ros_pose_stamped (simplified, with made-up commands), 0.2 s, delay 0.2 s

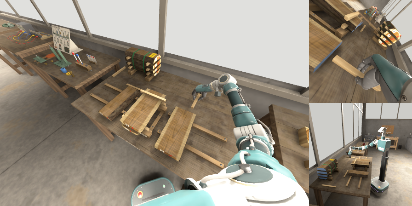R 545 -463 80, 2 1 -100, 73 68 2, 13, tips 15 33 124, 24 61 125, 6 60 125, -10 41 57, -22 41 52. Base. Head -15 50. Camera 127 -26 648, 62 -16 -77, -26 -97 0
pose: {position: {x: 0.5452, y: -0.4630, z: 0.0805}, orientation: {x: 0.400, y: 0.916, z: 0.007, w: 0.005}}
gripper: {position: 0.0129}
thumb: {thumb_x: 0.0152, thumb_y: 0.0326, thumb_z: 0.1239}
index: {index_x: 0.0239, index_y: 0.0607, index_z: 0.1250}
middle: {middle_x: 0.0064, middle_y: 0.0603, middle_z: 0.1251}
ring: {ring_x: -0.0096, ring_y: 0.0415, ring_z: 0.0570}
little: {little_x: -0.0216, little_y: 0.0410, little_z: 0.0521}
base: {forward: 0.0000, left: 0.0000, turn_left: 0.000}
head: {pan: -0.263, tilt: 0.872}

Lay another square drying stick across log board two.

pose: {position: {x: 0.5449, y: -0.4623, z: 0.0924}, orientation: {x: 0.400, y: 0.916, z: 0.008, w: 0.004}}
gripper: {position: 0.0000}
thumb: {thumb_x: 0.0168, thumb_y: 0.0494, thumb_z: 0.1184}
index: {index_x: 0.0224, index_y: 0.0532, index_z: 0.1225}
middle: {middle_x: 0.0058, middle_y: 0.0518, middle_z: 0.1211}
ring: {ring_x: -0.0106, ring_y: 0.0424, ring_z: 0.0562}
little: {little_x: -0.0213, little_y: 0.0411, little_z: 0.0520}
base: {forward: 0.0000, left: 0.0002, turn_left: 0.000}
head: {pan: -0.261, tilt: 0.872}
